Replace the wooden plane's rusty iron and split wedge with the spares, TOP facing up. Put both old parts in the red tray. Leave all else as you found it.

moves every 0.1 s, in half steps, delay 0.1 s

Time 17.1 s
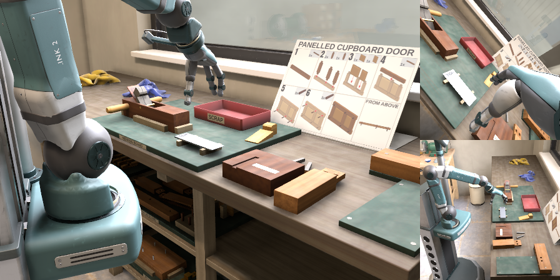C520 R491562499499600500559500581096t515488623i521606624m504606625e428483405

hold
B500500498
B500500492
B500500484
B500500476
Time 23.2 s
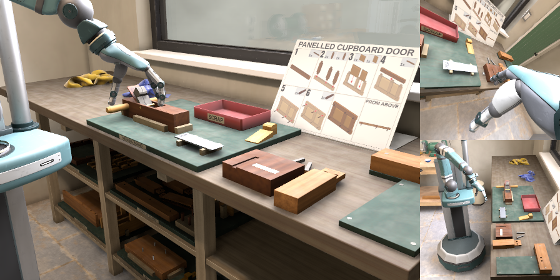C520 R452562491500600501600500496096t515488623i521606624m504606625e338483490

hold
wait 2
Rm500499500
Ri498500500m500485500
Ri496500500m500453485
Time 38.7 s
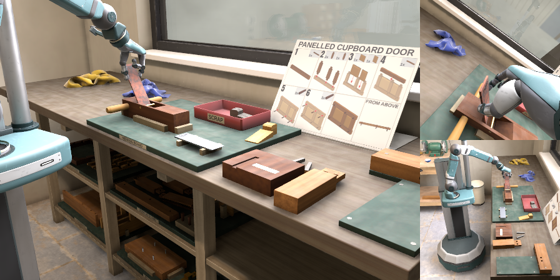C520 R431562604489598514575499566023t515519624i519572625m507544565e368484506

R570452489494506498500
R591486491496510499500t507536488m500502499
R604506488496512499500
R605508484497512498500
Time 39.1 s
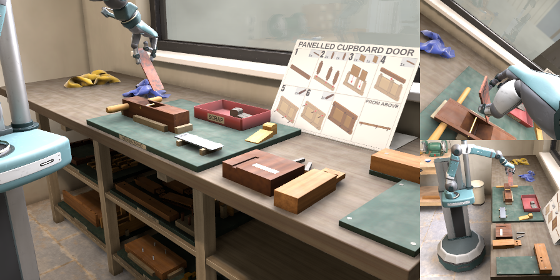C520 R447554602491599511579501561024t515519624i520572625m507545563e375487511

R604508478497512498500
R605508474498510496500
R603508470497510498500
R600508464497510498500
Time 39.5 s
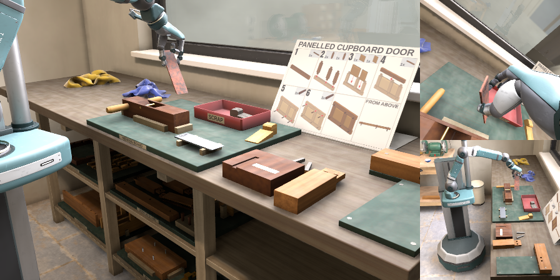C520 R470556597493599509584501554024t516519624i520572625m507545563e387492517

R600508462497512498500
R599508459497512498500t506536488
R597506455497510498500
R595506451497510498500
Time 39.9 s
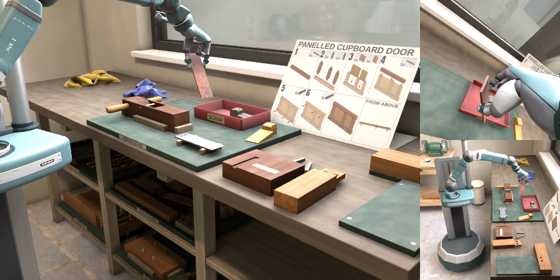C520 R491558590494600507588502547025t517519624i520572625m507545563e399500519

R588506450497510498500
R580506451498510499500
R561504462500508497500
R541502471500504497500
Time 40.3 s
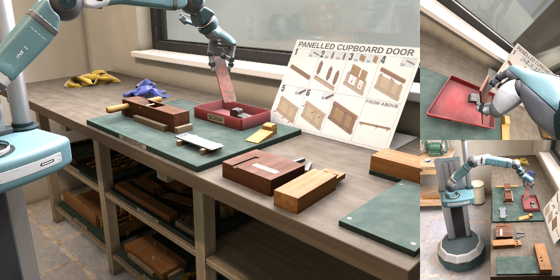C520 R507560581495600505591503541025t518519624i519572625m507545563e408506519

R521498483
hold
R500498497500500500500
hold
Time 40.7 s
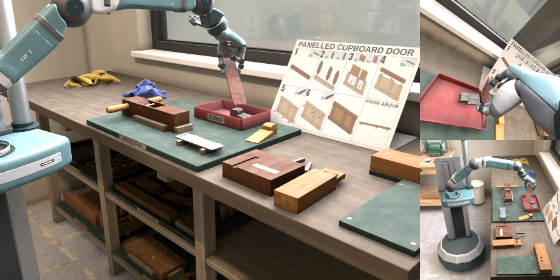C520 R513560577496600505592502539025t518519624i519572625m507545563e411509519

R498500499t505537487
R491512511500498500500
R485524522500496500500
R488538521500496500500
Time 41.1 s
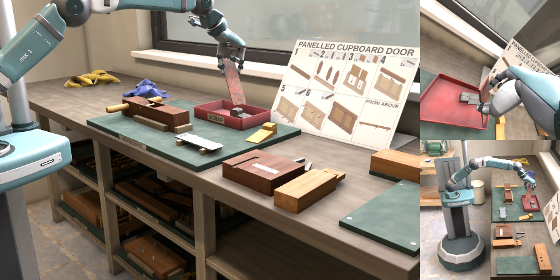C520 R512562578496600505592502539025t520519624i519572625m507545563e411509519

R493550512
R498554503
R496552502
R493548509500498500500t501536488
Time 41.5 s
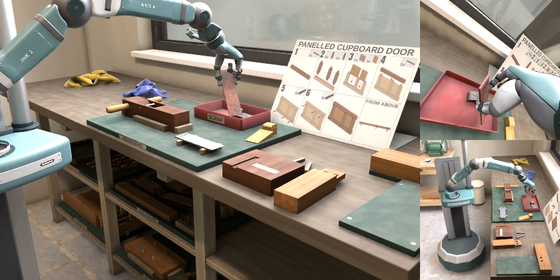C520 R511573581496600505591502541024t521519624i519572625m507545563e411510521

R488544518498496499500
R483540525498494499500
R479538527500494500500
R480540525500496500500
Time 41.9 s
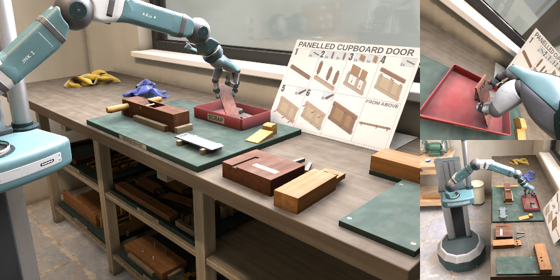C520 R508583585496600504590502544025t521519624i519572625m507545563e411512523

R483544522500496500500
R483544518500496500500
R486542514
R490538510
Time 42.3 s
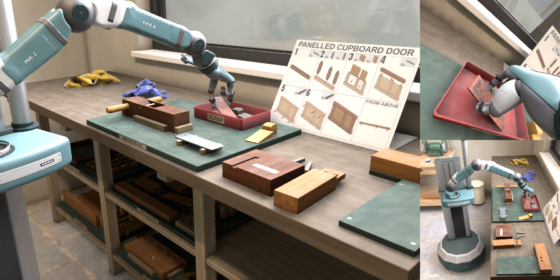C520 R504592589496600504588502547025t520519624i519572625m507545563e411513525

R493530505500498500500
R496518502
hold
hold
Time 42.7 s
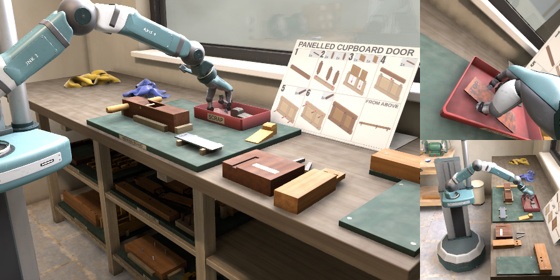C520 R503598591496600504588502548025t520519624i519572625m507545563e412515526

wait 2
R499498502t501528492i500471490
R499496502t500510498i499490498
Rt500499500i501501500
R497492500t500497500i503503500
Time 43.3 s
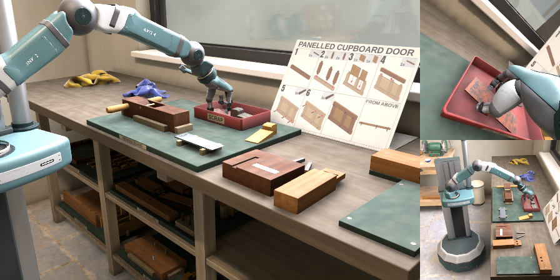C520 R503598591496600504588502548025t520518624i516572625m507545563e412515526

R498478499t500496500i501505500
R500462497t498493500i499508500m500499505
R498448486498500499500t497495500i498505500m500498507
R495442468498498496500t496498500i497502500m500498507
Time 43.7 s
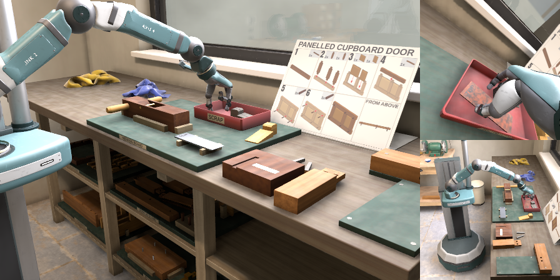C520 R503592590496600504588502548035t519512624i518580625m507545565e410512525

R490462438493494492500t497501500i498500500m500500506
R486486415490492490500m500500505
R482496407489492488500
R479498404489492488500
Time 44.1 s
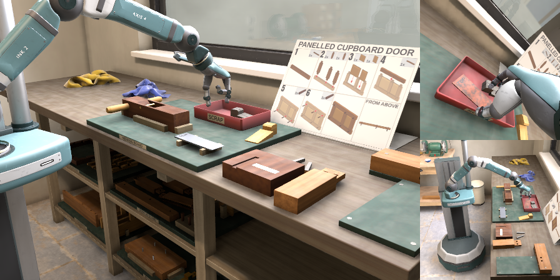C520 R501586576502600499586499552035t516512624i516581625m507544573e403501516

R476498404486490489500
R475500406486490489500
R471500408486492489500
R467500407485492490500i499500500
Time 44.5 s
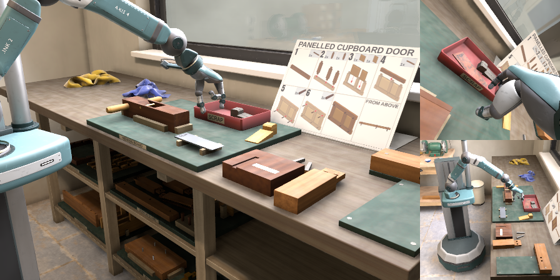C520 R495586555512599490582496558034t516512624i516581625m507543574e395493507

R463498409485492490500
R460500412485492490500
R459500416485492490500
R460500425485492490500
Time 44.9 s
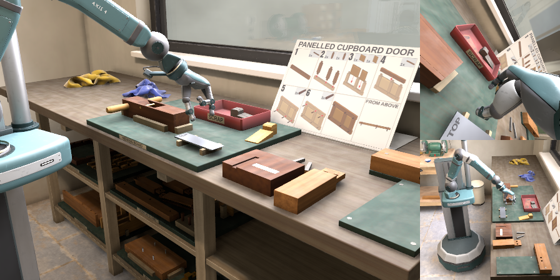C520 R487585536521596480577496563034t516513624i515581625m507543574e384487500

R469500442487494494500
R478500460491496498500
R489500478496498499500
hold
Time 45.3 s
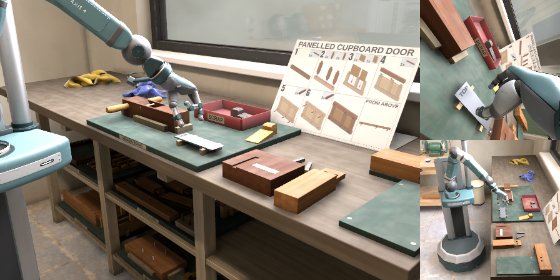C520 R481585525526593474574498567034t516513624i515581625m507543574e378485496

hold
hold
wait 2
R501500498
hold
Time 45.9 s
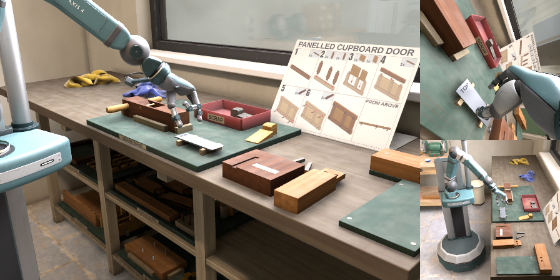C520 R481585525526593474574498567034t516513624i515581625m507543574e378485496

hold
hold
R501516498
R504534498
R504544498500500500500
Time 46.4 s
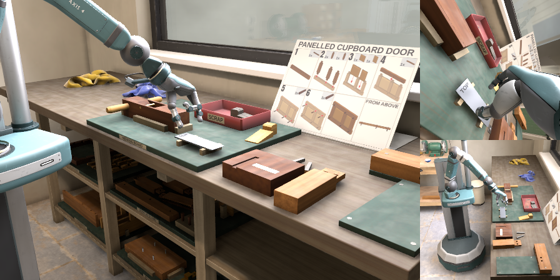C520 R481588524526593473574498567034t516513624i515581625m507543574e381486497

R501544498
R500536500
R500528500
R500516500
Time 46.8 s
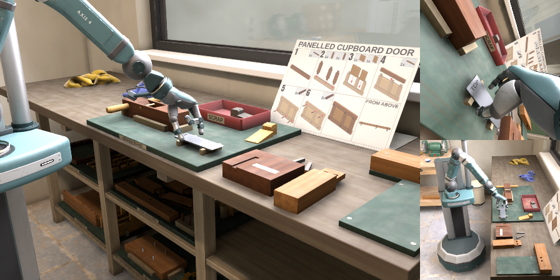C520 R482596524526593473575498567034t516513624i515581625m507543574e386488498

R498506499
hold
hold
Rt499505500i500495500
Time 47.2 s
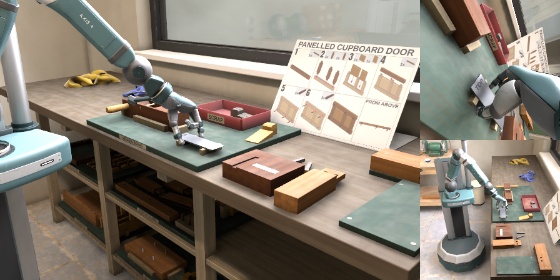C520 R481598524526593473575498567034t516513624i515581625m507543574e387488498

hold
Ri501495500
Rt500504500i500495500
Rt500504500i500501500
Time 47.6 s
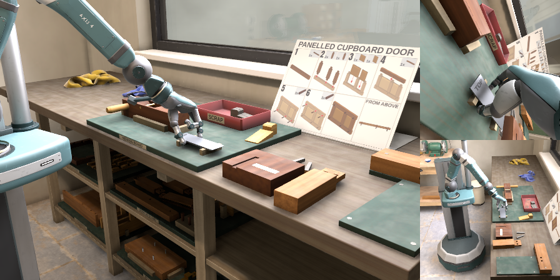C520 R481598524526593473575498567027t515517625i515575625m507543574e386488499

Rt501500500i500499500
Rt501513498i502486498m500500499
Rt502525493i503472492m500500497
R500496500t503535488i505464487
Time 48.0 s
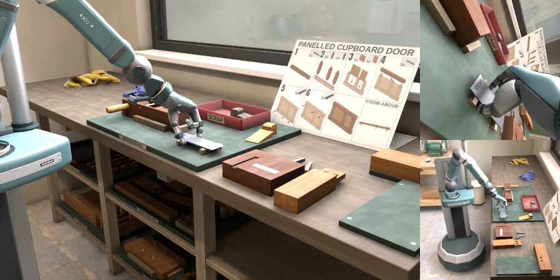C520 R481598524526593473575498567025t515519624i515574625m507543573e386488498

R500480500i505466487m500500497
R501460498t503536488i506465487m500500497
R505440494m500500497
R510424490500502500500i502464486m500500497
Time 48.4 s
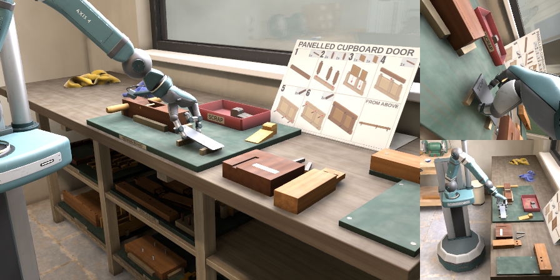C520 R482592524526593473575498567023t514520624i520573626m507544569e384487498

R514412486500504500500
R512408484500504500500t507535488m500500497
R503408502504504501500
R490412525508502503500m500500497
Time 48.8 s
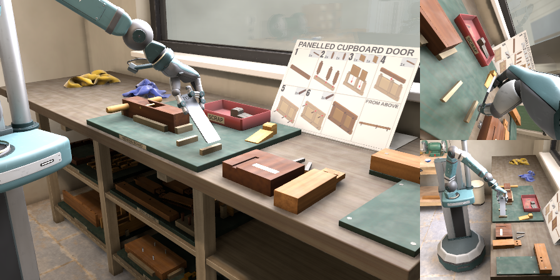C520 R484571522525593474577498564023t516520624i514573625m507544566e374484494

R471422549509500505500
R459436564511498506500
R455448576512498507500t501536488i506465487m500501499
R452458582514498508500
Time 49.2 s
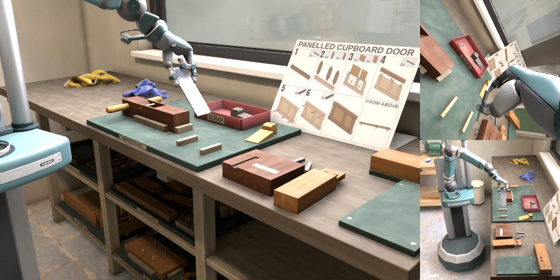C520 R476556536521596481576496565023t517520624i515573625m507544564e366482494

R451468587515498510500
R448478591515498510500
R447488593514498511500
R447494593514498511500
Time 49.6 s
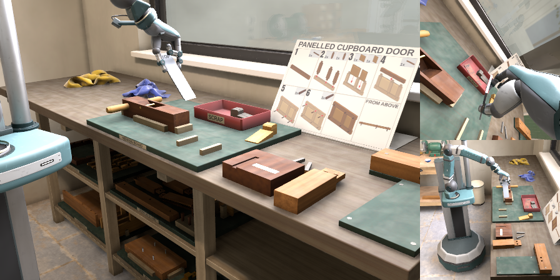C520 R465551555514599492576495565023t513520624i520573626m507545563e363482494

R442500592513498513500t507535488i501464486
R438502591513498513500
R436502590513498513500
R437506588511498512500
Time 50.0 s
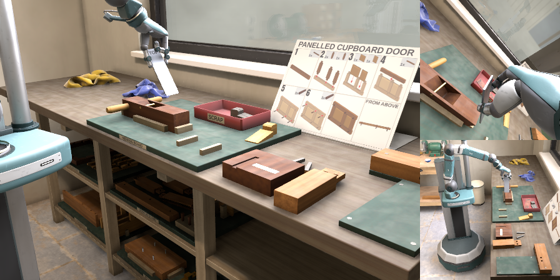C520 R453551574505600501575495566024t517520624i514573625m507545563e364482497

R437510588510498513500
R437512588510498513500
R438514584510500513500t501536487i506465487
R443516578508500512500
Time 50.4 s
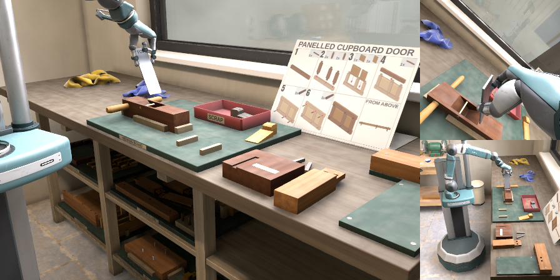C520 R440554593495600509575498566024t518520624i515573625m507545563e366483502

R454514561505500509500
R468510541504500508500
R481504521
Rt508535488i498464485
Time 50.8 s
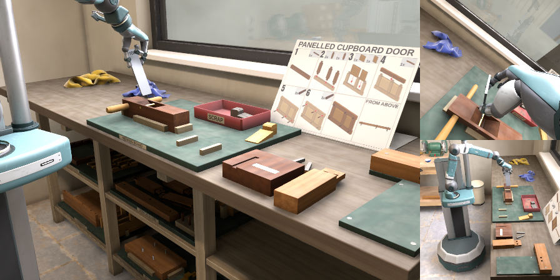C520 R433556602490599511575500566022t512521624i523573626m507545563e367484506

hold
Rt510535488
hold
R502502497503504502500i504465487
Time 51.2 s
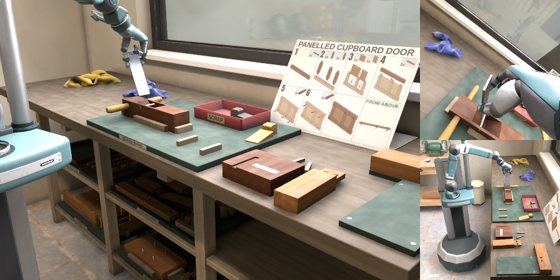C520 R433556602490599511575500566024t518520624i516573625m507545563e367484506

R505504494505510504500
R507504491505514507500t501536487
R506504489507516508500
R507506488507516508500t499536487
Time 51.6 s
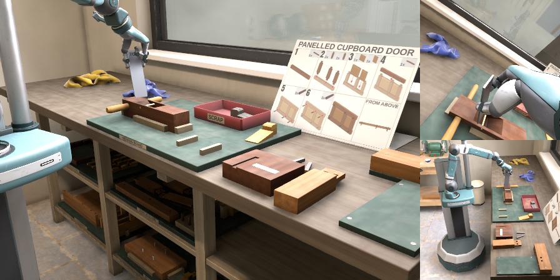C520 R434558601486598517581501559023t520520624i514573625m507545563e367484505

R507508488507516508500
R506512489505514507500
R503518492503512505500
R504522495503506502500
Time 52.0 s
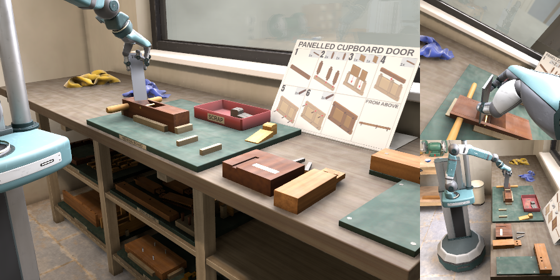C520 R435561599483596522587503550023t518520624i514573625m507545563e367483504

R500526500t499536488
R492530507503500500500
R484538513504500501500
R483548515507500501500
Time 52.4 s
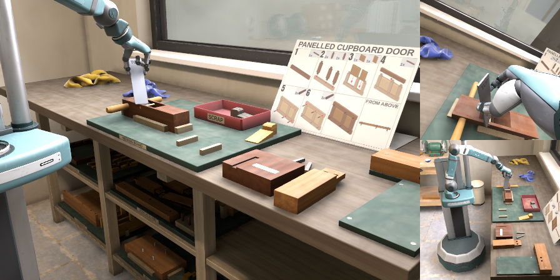C520 R434565600483595525587502549024t517520624i514573625m507545563e368484505

R484544513508500499500
R493546502505500497500
R504548495
R509542489500500497500
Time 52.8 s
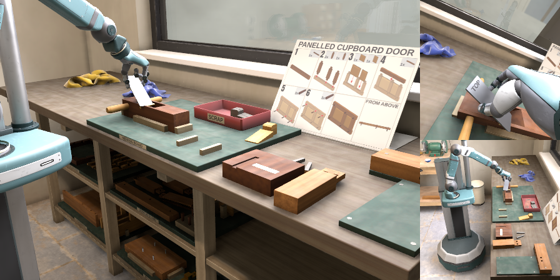C520 R432577602485595529587499549024t514520624i514573625m507545563e370485509

R510536487498500496500
R511526486
R510522487500500497500
R506512492
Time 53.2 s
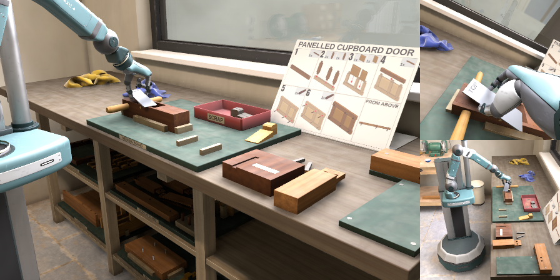C520 R435584599487595528587497549024t514520624i514573625m507545563e372486510

hold
hold
hold
R497478500t503534489i506466488
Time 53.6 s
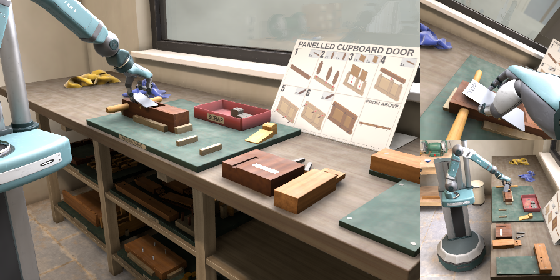C520 R435584599487595528587497549024t514520624i514573625m507545563e372486511

R497458500t502533490i505467489
R500444500t503532490i505468489
R500438500t503531491i505469490
R500432500t503530491
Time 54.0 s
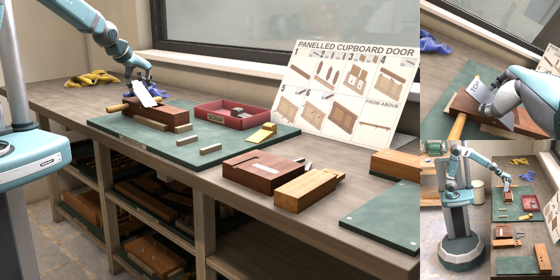C520 R435573599487595528587497549024t513520624i514573625m507545563e369484506

R499430502500498500500
R499446502494494498500i505470490
R499462504491488495500
R499474507489486494500t503529492i505470491
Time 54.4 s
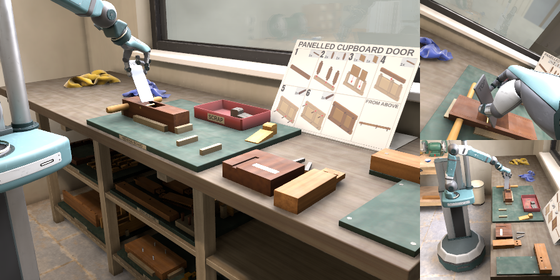C520 R435562599487596525585498552024t513520624i514573625m507545563e366483503

R498480506489486494500
R499484504489486494500
R499486504489486494500
R499488504491486495500
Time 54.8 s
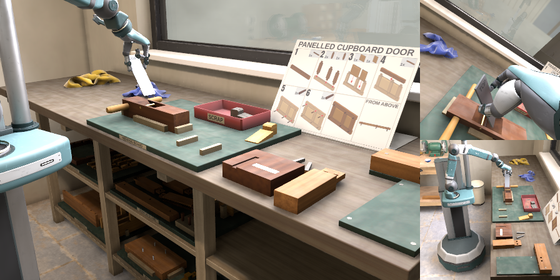C520 R435558600489598516579498561024t513519624i514573625m507545563e367483504

R498490503492490497500
R499492502496494499500
hold
R501498498
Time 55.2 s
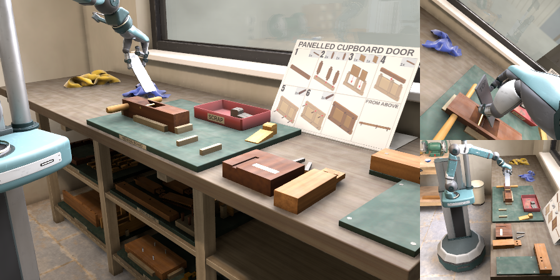C520 R434557601490599511575500566024t513519624i514573625m507545563e368484505

hold
hold
hold
R490508510502500501500
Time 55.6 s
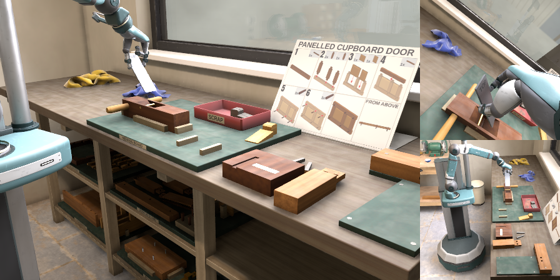C520 R434557601490599511575500566024t513519624i514573625m507545563e367484505

R481520521506500502500
R475528528508502503500
R472532529506502505500
R479532519505502504500
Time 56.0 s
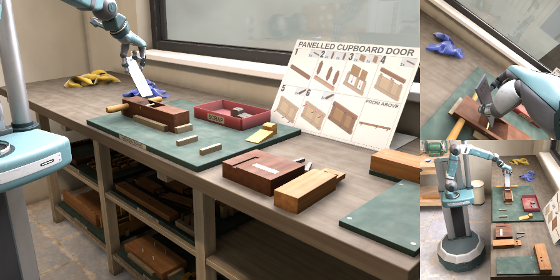C520 R429563606488598515576499565024t513519624i514573625m507545563e368484508

R487530510
R493528505
R499528502
R505534494
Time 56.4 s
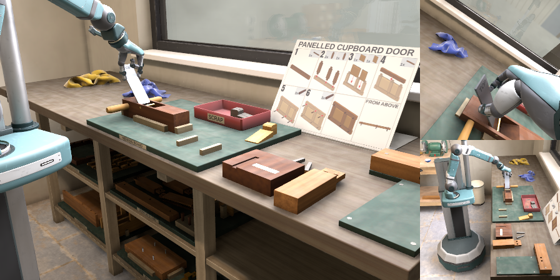C520 R428570608487598516576499565024t513519624i514573625m507545563e369485510

R511538486500500497500
R516538480498500496500
R519536477495500496500
R520530478495500496500
